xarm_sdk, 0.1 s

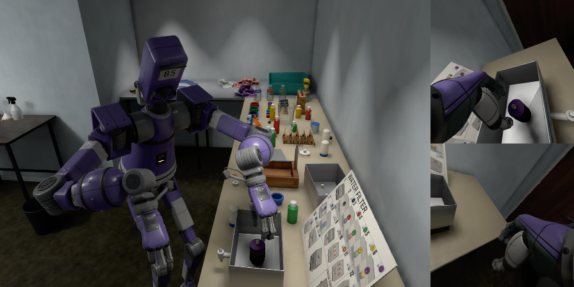R 560 -270 194, 0 0 -100, 97 -25 0, 44, tips 15 17 125, 24 76 126, 6 77 125, -9 40 66. L 629 27 176, 0 0 -100, -96 27 0, 50, tips 15 -15 124, 24 -80 125, 6 -79 125, -10 -43 56. Base. Camera 1137 -498 818, -73 53 -43, 60 80 -4
right.set_servo_cartesian([560.0, -270.3, 193.8, 180.0, -0.2, 75.4])
right.set_gripper_position(389)
right.move_thumb(15.2, 17.3, 124.7)
right.move_index(24.0, 76.1, 125.6)
right.move_middle(6.3, 76.5, 125.1)
right.move_ring(-9.3, 40.2, 66.0)
left.set_servo_cartesian([629.3, 26.9, 176.0, -180.0, 0.2, -105.4])
left.set_gripper_position(443)
left.move_thumb(15.0, -14.5, 124.3)
left.move_index(23.8, -79.7, 125.3)
left.move_middle(6.4, -79.4, 125.2)
left.move_ring(-10.1, -42.6, 56.5)
base.move(0.0, 0.0, 0.0)

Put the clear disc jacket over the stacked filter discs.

right.set_servo_cartesian([559.7, -269.6, 193.7, 179.9, 0.0, 75.5])
right.set_gripper_position(390)
right.move_thumb(15.3, 17.0, 124.7)
right.move_index(24.0, 75.9, 125.6)
right.move_middle(6.3, 76.4, 125.1)
right.move_ring(-10.3, 40.2, 65.9)
left.set_servo_cartesian([620.0, 82.0, 198.9, -179.9, -0.2, -98.9])
left.set_gripper_position(626)
left.move_thumb(15.0, -4.0, 124.3)
left.move_index(23.8, -89.7, 125.3)
left.move_middle(6.4, -89.4, 125.2)
left.move_ring(-10.1, -39.6, 63.5)
base.move(-0.1, 0.0, 0.0)
